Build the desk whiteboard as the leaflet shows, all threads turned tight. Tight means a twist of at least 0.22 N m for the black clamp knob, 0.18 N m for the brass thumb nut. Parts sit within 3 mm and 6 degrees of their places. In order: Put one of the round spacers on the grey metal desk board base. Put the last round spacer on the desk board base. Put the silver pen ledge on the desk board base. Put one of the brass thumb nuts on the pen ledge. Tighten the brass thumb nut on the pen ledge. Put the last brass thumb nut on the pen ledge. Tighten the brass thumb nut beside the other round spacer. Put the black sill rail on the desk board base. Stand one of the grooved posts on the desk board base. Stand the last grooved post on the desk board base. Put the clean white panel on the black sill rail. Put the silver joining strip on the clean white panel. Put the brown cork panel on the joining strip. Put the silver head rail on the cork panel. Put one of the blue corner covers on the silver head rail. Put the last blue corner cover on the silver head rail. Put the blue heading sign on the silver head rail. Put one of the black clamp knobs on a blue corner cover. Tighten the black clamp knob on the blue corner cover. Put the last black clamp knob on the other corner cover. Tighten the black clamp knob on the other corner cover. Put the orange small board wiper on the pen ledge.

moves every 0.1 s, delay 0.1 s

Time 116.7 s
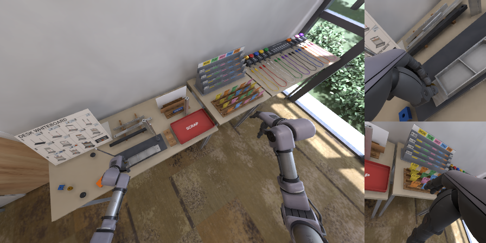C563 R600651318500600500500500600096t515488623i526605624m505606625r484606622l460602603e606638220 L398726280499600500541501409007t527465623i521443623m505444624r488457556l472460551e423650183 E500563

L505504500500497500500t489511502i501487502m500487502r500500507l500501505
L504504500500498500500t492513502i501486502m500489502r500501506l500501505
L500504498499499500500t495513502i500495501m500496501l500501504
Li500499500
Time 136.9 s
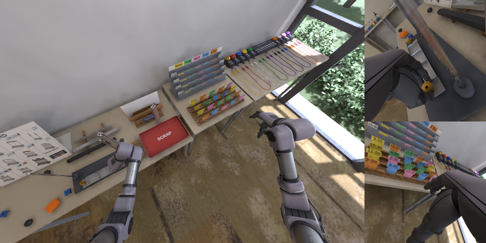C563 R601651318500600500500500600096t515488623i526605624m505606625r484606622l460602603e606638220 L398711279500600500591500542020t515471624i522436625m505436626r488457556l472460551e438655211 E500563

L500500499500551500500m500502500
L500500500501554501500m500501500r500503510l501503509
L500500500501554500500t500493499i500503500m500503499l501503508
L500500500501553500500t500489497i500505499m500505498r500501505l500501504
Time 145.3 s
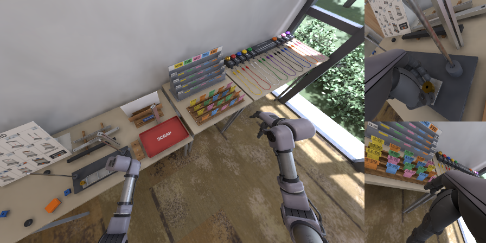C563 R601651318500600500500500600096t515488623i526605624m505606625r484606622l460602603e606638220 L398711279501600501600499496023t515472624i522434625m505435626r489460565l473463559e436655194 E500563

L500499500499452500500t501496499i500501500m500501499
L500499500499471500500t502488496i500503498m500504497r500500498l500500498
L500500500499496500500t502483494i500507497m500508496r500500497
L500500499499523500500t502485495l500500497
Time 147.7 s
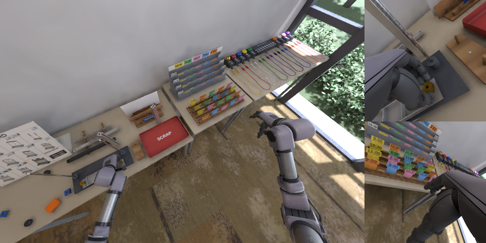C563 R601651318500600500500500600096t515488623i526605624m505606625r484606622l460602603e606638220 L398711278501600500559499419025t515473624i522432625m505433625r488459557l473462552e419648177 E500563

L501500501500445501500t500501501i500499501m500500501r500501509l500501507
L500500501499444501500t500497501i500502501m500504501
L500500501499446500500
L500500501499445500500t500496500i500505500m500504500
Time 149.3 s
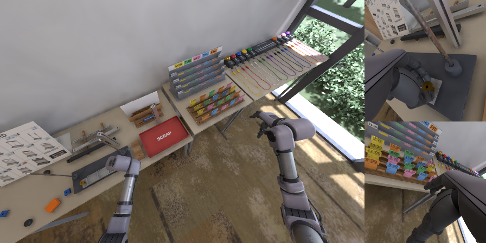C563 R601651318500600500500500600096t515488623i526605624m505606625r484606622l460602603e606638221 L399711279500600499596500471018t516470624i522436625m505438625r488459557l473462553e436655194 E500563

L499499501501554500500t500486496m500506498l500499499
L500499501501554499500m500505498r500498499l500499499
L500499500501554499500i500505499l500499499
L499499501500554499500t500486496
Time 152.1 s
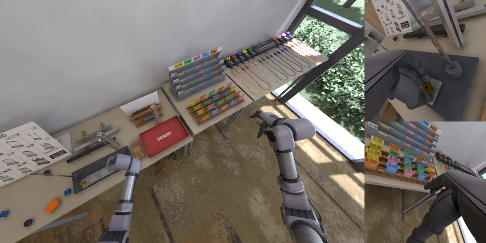C563 R601651318500600500500500600096t515488623i526605624m505606625r484606622l460602603e606638220 L399711279500600500597499478018t516470624i522437624m505436625r489460561l473463556e437655196 E500563

L499500499501554500500t500483495l500500498
L499500499500554500500
L499500499500554500500m500509497r500499498l500499498
L498500499501556499500
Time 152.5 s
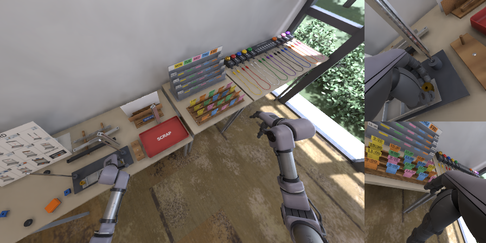C563 R601651318500600500500500600096t515488623i526605624m505606625r484606622l460602603e606638221 L399711279500600499551499414017t516470624i522438624m505437624r489460558l473462554e423650179 E500563

L498499499501554499500
L498499500500552500500t499483495r500499499l500499499
L498499500500543500500t499490497i500504499m500505498
L498499501501522499500t500498500i500501500m500501500r500500501l500501500
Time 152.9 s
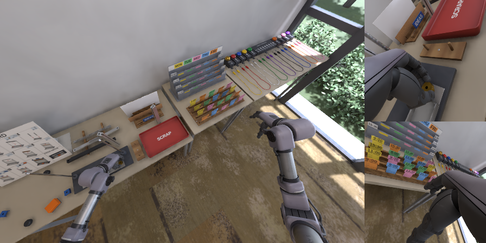C563 R601651318500600500500500600096t515488623i526605624m505606625r484606622l460602603e606638221 L399711279499600500475499403018t517470624i522437624m505437625r488458557l473461552e400639178 E500563

L498500501500498499500t500501500i500500499m500500499r500501501l500501501
L499500501500473499500i500499500m500499500
L499500500500456500500t499500500
L501500500500448500500t499500499i500499500m500498500
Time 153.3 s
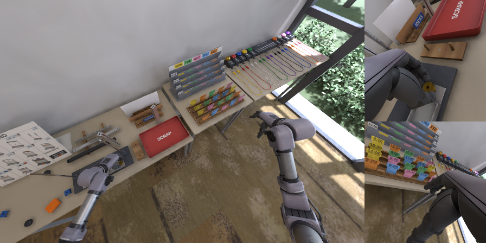C563 R601651318500600500500500600096t515488623i526605624m505606625r484606622l460602603e606638220 L398711279500600500491500400021t517472624i522435624m505436625r488459558l473462553e399638178 E500563

L501500501500447500500t500503500i500498500m500496500
L500500501500445501500i500498500
L500500501500445501500i500498500m500497500r500500501l500500501
L501500501500445501500t499502500i500498500m500498500r500501504l500500504
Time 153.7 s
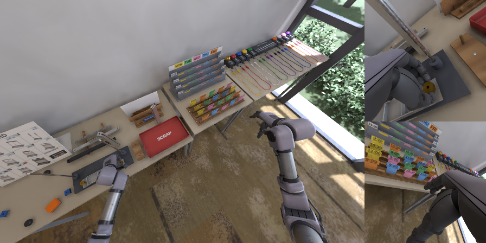C563 R601651318500600500500500600096t515488623i526605624m505606625r484606622l460602603e606638220 L398711279501600500566499425027t516474624i522433624m505433625r488459558l473462553e421649179 E500563

L500500501500446501500t498498500i500500501m500502500r500501508l500501507
L500500501500446501500t499495500i500502501m500504500
L500500501499446500500l500500503
L500500501499446500500t500499500i500504500m500503500
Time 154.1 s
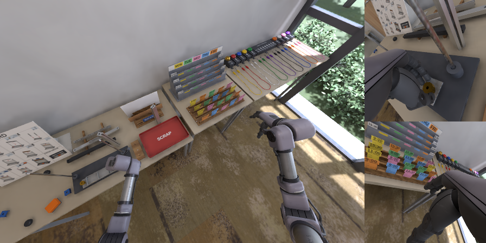C563 R601651318500600500500500600096t515488623i526605624m505606625r484606622l460602603e606638220 L398711279501600501600499507023t515472624i522434625m505435625r489460565l473463560e438655199 E500563

L500500501499452500500t500497499i500501500m500500499l500500499
L500499500498473500500t501490497i500504498m500503498r500499498l500500498
Lt502483495i500506498m500507497r500500497l500500497
Lt502483495i500506498r500500497
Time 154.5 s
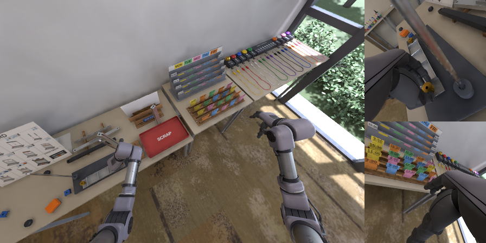C563 R601651318500600500500500600096t515488623i526605624m505606625r484606622l460602603e606638220 L398711279500600500587500550019t515470623i522436624m505436624r489460564l473462558e438655212 E500563

Lt501485496i500506498r500500497l500500498
L499500499500507500500t501484495i499508498m500507498r500500497l500500498
L499501499500527500500r500500497l500500498
L500501499500546500500t502483495m500508498r500499497l500500498
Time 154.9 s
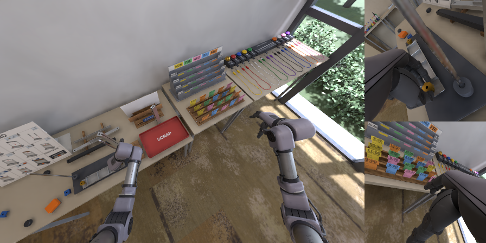C563 R601651318500600500500500600096t515488623i526605624m505606625r484606622l460602603e606638220 L398711279500600500591500541018t515469624i522437624m505436624r489460561l473462555e438655211 E500563

L500501498500553500500r500499497l500499498
L499501499500554500500
L499501499500555500500r500499498l500499498
L499500499501555500500
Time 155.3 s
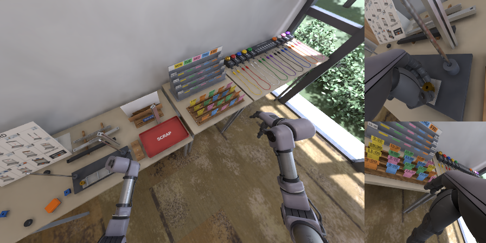C563 R601651318500600500500500600096t515488623i526605624m505606625r484606622l460602603e606638220 L399711279500600499593500464017t516470624i522437625m505437624r488459557l473462553e435654192 E500563

L499500499501555500500t500484495i500506498m500505498r500499499l500499498
L499501499501554500500t500485495r500499499
L499501500500554499500l500499499
L499500500500554499500t499485495
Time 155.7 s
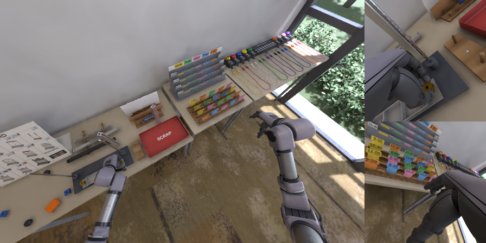C563 R601651318500600500500500600096t515488623i526605624m505606625r484606622l460602603e606638221 L399711279499600500537500407017t516469624i522437625m505437624r488457556l472461551e419648177 E500563

L499500500501552499500t499484495m500506498l500499500
L499500500501546499500t500487496i500505498m500505498
L499499501500528499500t500496499i500502499m500502499
L499500501500506499500t501501500i500500501m500500499l500501500
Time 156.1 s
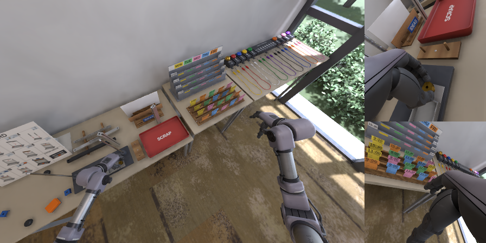C563 R601651318500600500500500600096t515488623i526605624m505606625r484606622l460602603e606638221 L399711278500600500466500406018t516470624i522436624m505437624r488457555l472460551e395636180 E500563

L500500501500481500500t500501500i500499500m500499500
L500500500500460500500t500501500
L501501500500449500500m500498501
L501501501500446500500t500502500i500498500m500497500
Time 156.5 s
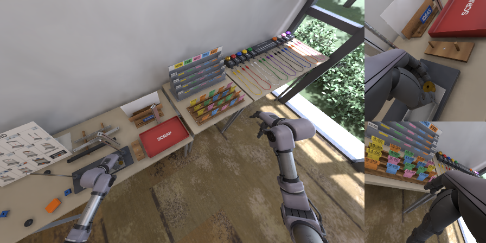C563 R601651318500600500500500600096t515488623i526605624m505606625r484606622l460602603e606638221 L398711278500600499505499400022t516472624i522434625m505436624r488457555l472461551e403640177 E500563

L501500501501446501500t500503500i500497500m500497500
L500500501500446501500
L500500501500446501500i500499500m500498500r500501503l500501502
L500500501500445501500t499499501i500499501m500500501r500503511l501502509
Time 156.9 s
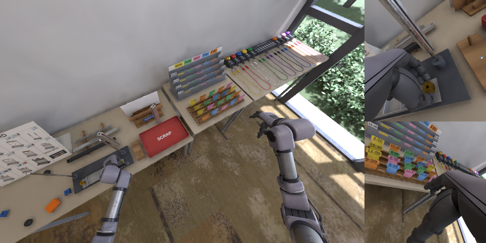C563 R601651318500600500500500600096t515488623i526605624m505606625r484606622l460602603e606638221 L398711279501600500576499435027t516475624i522432625m505433625r488457556l472461551e425650180 E500563

L501500501499446500500t499496501i500503501m500503501
L500500501499446500500t499495500
L500500501499446500500i499505500m500504500
L500499500499449500500t500494498i500502499m500502499r500500499l500500499
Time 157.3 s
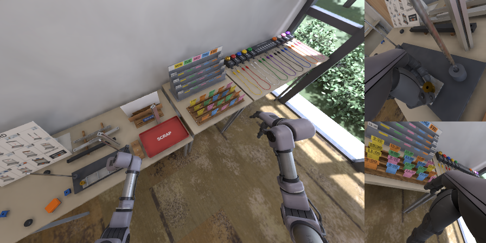C563 R601651318500600500500500600096t515488623i526605624m505606625r484606622l460602603e606638220 L398711279501600501598499522022t515472625i522435626m505436625r489460566l473463560e438655203 E500563

L499499500499467500500t501488497i500504498m500504498r500500497l500500498
L499499500498490500500t502483495i499507498m500506497l500500497
L500500500499518500500t503481494i499508498m500508497r500500497
L499500500500541500500t503483495i499507498m500507497r500500497l500500498
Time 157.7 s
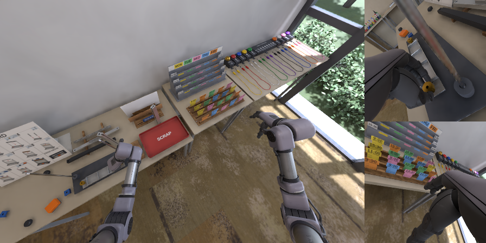C563 R601651318500600500500500600096t515488623i526605624m505606625r484606622l460602603e606638220 L399711279500600501590500544018t514469624i522436625m505436625r489460564l473463557e438655211 E500563

L499500499500551500500t503483495i499507498r500500497l500500498
L499500500500555500500r500500497l500500498
L499500500500555500500t501484495r500499497l500500498
L499499500501554500500
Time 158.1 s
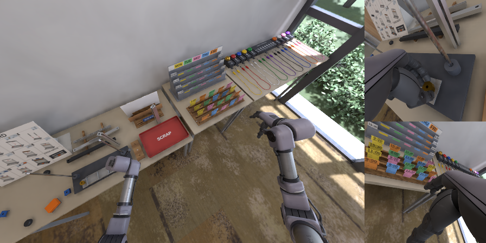C563 R601651318500600500500500600096t515488623i526605624m505606625r484606622l460602603e606638221 L399711279501600500595499470018t516469624i522436625m505437624r489460560l473463555e436655193 E500563

L499499500501555500500t501485495i500506498m500505498r500499498l500499498
L499500501501554500500
L499500501500555499500t500486495m500504498r500499498l500499498
L499499501500555499500t500485495m500505498
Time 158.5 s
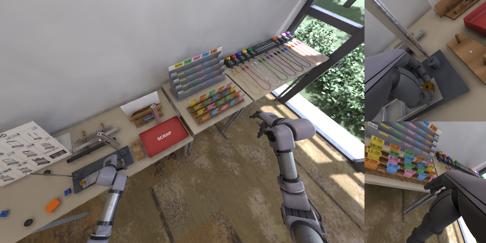C563 R601651318500600500500500600096t515488623i526605624m505606625r484606622l460602603e606638221 L399711279500600499543500410018t516469624i522436625m505437624r488459557l473462553e421648178 E500563

L500499501501552499500t500483495i499507498m500506498r500499499l500499499
L500499501501549499500t500484495r500499499
L500499501501535499500t501493498i500503499m500503499r500499500
Lt501501500i500499500m500500499r500501500l500501500
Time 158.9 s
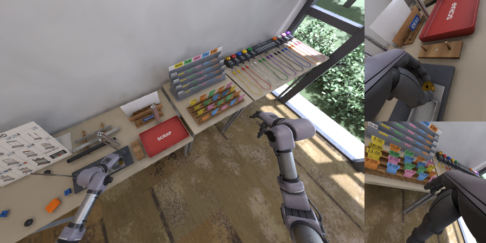C563 R601651318500600500500500600096t515488623i526605624m505606625r484606622l460602603e606638221 L398711278499600500470500405018t515469624i522435625m505437625r488457556l472461551e398638179 E500563

L500499501500487499500t500501500m500499500
L500500501499464499500i500499500
L501501500500453499500t499500500i500499500m500498500
L502500501500448500500t500501500i500498500m500498500
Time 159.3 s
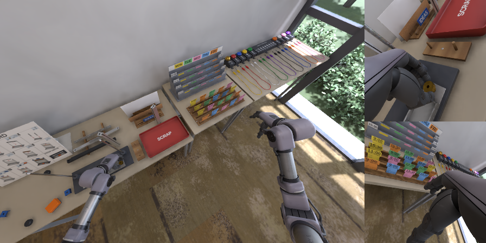C563 R601651318500600500500500600096t515488623i526605624m505606625r484606622l460602603e606638221 L398711278501600500508500400022t515472624i522434625m505436624r488459556l473462552e406642176 E500563

L501500501500445501500t501503500i500497500m500497500
L500500501500445501500i500498500
L500500501500446501500t500502500m500498500r500500501l500500501
L500500501500445501500t499500500i500499500m500499501r500501507l500501506
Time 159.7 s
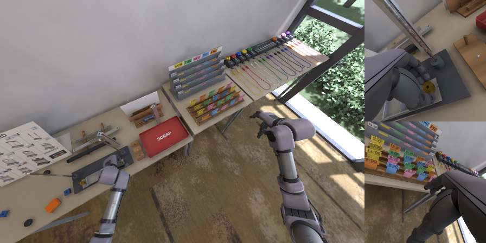C563 R601651318500600500500500600096t515488623i526605624m505606625r484606622l460602603e606638220 L398711279501600500572499430027t516474624i522431625m505433624r488459556l473462552e423650179 E500563

L501500501500446500500t499496500i500502500m500503501r500501510l500501508
L500500501499445500500i500503500
L500500500499446500500t500496500m500504500r500500504
L500500501499446500500t500501500i500503500
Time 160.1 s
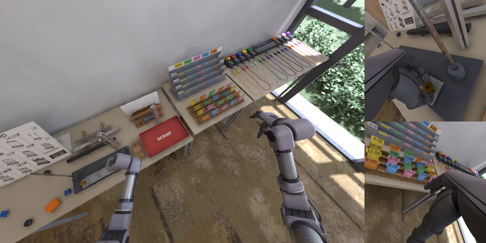C563 R601651318500600500500500600096t515488623i526605624m505606625r484606622l460602603e606638220 L398711279501600501600499505023t515472624i522433625m505435625r489460566l473463559e437655196 E500563

L500500500498459501500i500503501
L499499501498483501500t501498500i500499501
Lt501490498i500502499m500505498r500500499l500500499
Lt502484496i500504498m500507497r500500497l500500497
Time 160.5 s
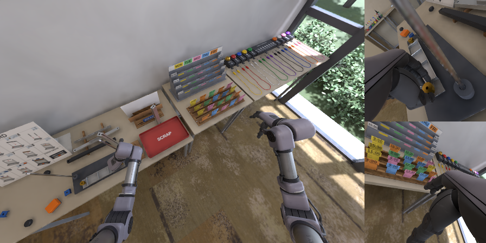C563 R601651318500600500500500600096t515488623i526605624m505606625r484606622l460602603e606638220 L398711279500600500587500549022t515472624i522435626m505436626r489460566l473463560e438655211 E500563

Lt501491498i500502499m500504499
L500500500500514500500t500492498m500504499r500500497l500500497
L500500500500536499500t500490497i500503499m500506498r500500497l500500498
L500500500500550499500t501488497m500507497l500500498
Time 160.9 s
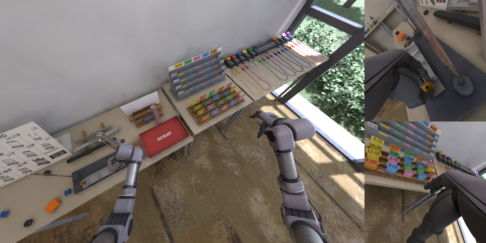C563 R601651318500600500500500600096t515488623i526605624m505606625r484606622l460602603e606638220 L399711279500600500594500535019t515470624i522435625m505436626r489460562l473463556e438655210 E500563

L500500500501553500500i500504499r500500497l500500498
L500500500501553500500t501486496i500504499m500508497l500499498
L500499500501555500500t501485495i500505499r500499497l500499498
L499499500501555500500t501484495m500509497l500499498
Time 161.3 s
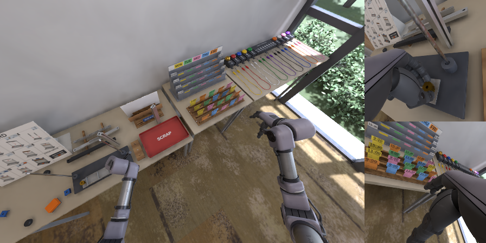C563 R601651318500600500500500600096t515488623i526605624m505606625r484606622l460602603e606638221 L399711279500600499585499448018t515469624i522436625m505437625r488459559l473462553e431653186 E500563

L499500500501554500500r500499498
L499500501501554499500t500485495r500499498l500499499
L499499501501555499500m500508497l500499499
L499499501501553499500t500486496i500504499m500507497r500499499l500499499
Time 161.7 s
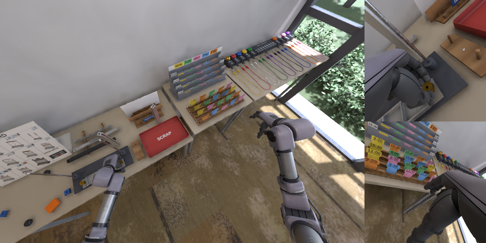C563 R601651318500600500500500600096t515488623i526605624m505606625r484606622l460602603e606638221 L399711279500600499530499404018t516470624i522436625m505437625r488458556l473461552e417647177 E500563

L500500501500551499500l500499499
L500499501500541499500t500493498i500502499m500504498
L500499501501519499500t500499500i500501500m500501500l500500501
L500499501500495499500t500501500i500499500m500499500r500501500l500501501
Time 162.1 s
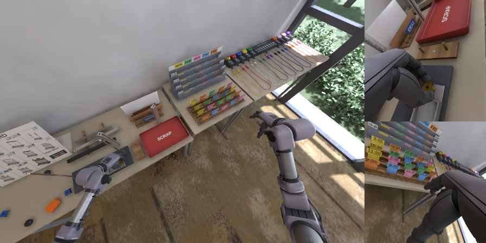C563 R601651318500600500500500600096t515488623i526605624m505606625r484606622l460602603e606638220 L399711279499600501465500406020t516471624i522436625m505437625r488457556l472460551e395636180 E500563

L500500501499471499500
L500500501500455499500t500500499i500499500m500499500
L502500500500448500500i500499500m500498500
L502500501500445500500t500503500i500496500m500496500
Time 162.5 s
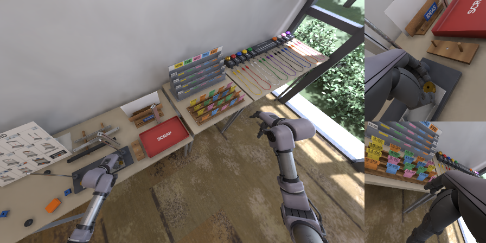C563 R601651318500600500500500600096t515488623i526605624m505606625r484606622l460602603e606638221 L398711279500600499512499401022t515472624i522435625m505436625r488458556l472461552e405641177 E500563

L501501502501446501500
L499501501500446501500m500496500r500500502l500500501
L500500500500445500500r500501505l500501504
L500500501500445501500t500497500i500501500m500503500r500502510l500502508
